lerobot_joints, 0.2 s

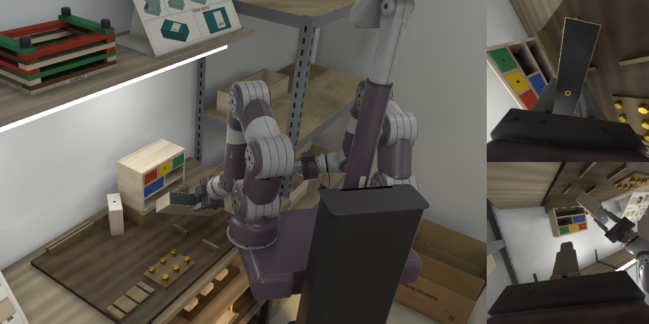R joints 4 26 42 104 -80 -74 9, 421 0 211, 26 93 -26, -96 28 1, 0. L joints 7 -18 69 123 28 -38 60, 350 290 155, 59 36 -72, -79 4 -62, 41. Torso joints 757. Base. Camera -866 490 1042, 83 -23 -51, -22 -97 8
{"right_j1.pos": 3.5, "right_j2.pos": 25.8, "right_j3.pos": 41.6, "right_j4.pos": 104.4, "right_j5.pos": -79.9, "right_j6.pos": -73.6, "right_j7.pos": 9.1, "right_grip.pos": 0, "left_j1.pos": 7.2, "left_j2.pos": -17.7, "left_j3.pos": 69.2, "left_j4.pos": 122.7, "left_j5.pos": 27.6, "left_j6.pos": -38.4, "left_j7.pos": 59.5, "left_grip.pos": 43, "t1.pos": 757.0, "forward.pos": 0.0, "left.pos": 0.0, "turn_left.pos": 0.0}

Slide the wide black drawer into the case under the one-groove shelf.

{"right_j1.pos": 3.6, "right_j2.pos": 25.8, "right_j3.pos": 41.7, "right_j4.pos": 104.4, "right_j5.pos": -79.9, "right_j6.pos": -73.6, "right_j7.pos": 9.1, "right_grip.pos": 0, "left_j1.pos": 3.3, "left_j2.pos": -17.5, "left_j3.pos": 75.7, "left_j4.pos": 118.5, "left_j5.pos": 29.3, "left_j6.pos": -45.6, "left_j7.pos": 70.2, "left_grip.pos": 1, "t1.pos": 757.0, "forward.pos": 0.0, "left.pos": 0.0, "turn_left.pos": 0.0}
